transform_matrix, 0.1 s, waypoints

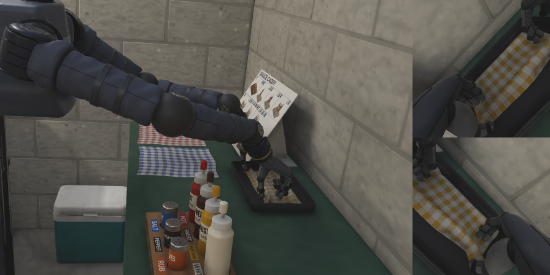R 695 -75 34, -2 0 -100, 98 21 -2, 40, tips 15 19 125, 24 74 126, 6 74 125, -10 40 66, -22 39 60. L 688 121 35, -1 0 -100, -98 20 1, 40, tips 15 -19 124, 21 -74 125, 4 -74 125, -12 -75 122, -28 -77 109. Base. Camera 300 -1231 605, 15 93 -33, 99 -13 9
right matrix: -0.212 0.977 -0.015 0.695 0.977 0.212 -0.002 -0.075 0.001 -0.015 -1.000 0.034; gripper: 0.040; thumb: 0.015 0.019 0.125; index: 0.024 0.074 0.126; middle: 0.006 0.074 0.125; ring: -0.010 0.040 0.066; little: -0.022 0.039 0.060
left matrix: -0.203 -0.979 -0.014 0.688 -0.979 0.203 0.002 0.121 0.001 0.014 -1.000 0.035; gripper: 0.040; thumb: 0.015 -0.019 0.124; index: 0.021 -0.074 0.125; middle: 0.004 -0.074 0.125; ring: -0.012 -0.075 0.122; little: -0.028 -0.077 0.109
base: 0.000 0.000 0.000

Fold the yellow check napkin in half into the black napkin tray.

right matrix: -0.212 0.977 -0.030 0.694 0.977 0.212 -0.012 -0.076 -0.005 -0.032 -0.999 0.030; thumb: 0.015 0.020 0.125; middle: 0.006 0.074 0.126; ring: -0.010 0.040 0.065; little: -0.021 0.040 0.059
left matrix: -0.203 -0.979 -0.029 0.688 -0.979 0.203 0.001 0.121 0.005 0.029 -1.000 0.030; gripper: 0.039; thumb: 0.015 -0.020 0.125; index: 0.021 -0.074 0.126; middle: 0.004 -0.073 0.125
